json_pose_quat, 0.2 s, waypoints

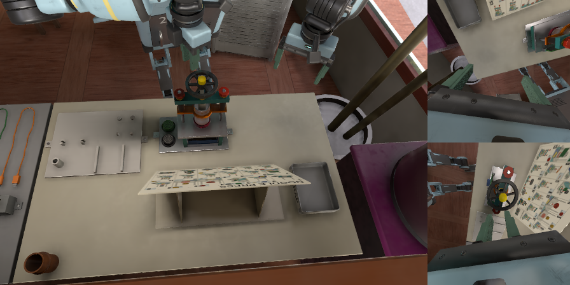R 428 -79 373, 1 0 -100, 97 25 1, 26. L 507 198 323, 1 0 -100, -71 -70 -1, 106. Base. Camera 883 -199 866, -40 18 -90, 33 94 4
{"right": {"position": [0.428, -0.079, 0.373], "rotation": [0.003, 0.612, 0.791, 0.003], "gripper": 0.026}, "left": {"position": [0.507, 0.198, 0.323], "rotation": [0.003, -0.923, 0.385, -0.002], "gripper": 0.106}, "base": [0.000, 0.000, 0.000]}

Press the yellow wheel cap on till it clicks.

{"right": {"position": [0.410, -0.122, 0.382], "gripper": 0.044}}
